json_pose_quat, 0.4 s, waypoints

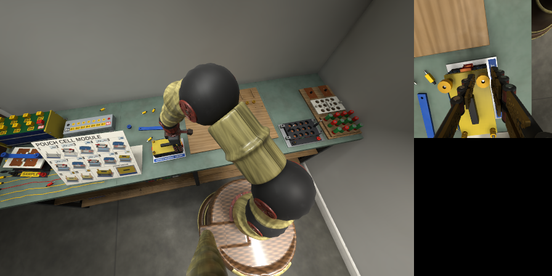R 424 314 98, 0 0 -100, -100 1 0, 31. Camera 39 190 942, 45 -5 -89, -9 -100 0
{"arm": {"position": [0.424, 0.314, 0.098], "rotation": [0.000, -0.704, 0.711, 0.001], "gripper": 0.031}}

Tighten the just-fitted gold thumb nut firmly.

{"arm": {"position": [0.424, 0.314, 0.097], "rotation": [-0.001, -0.957, 0.291, 0.001]}}
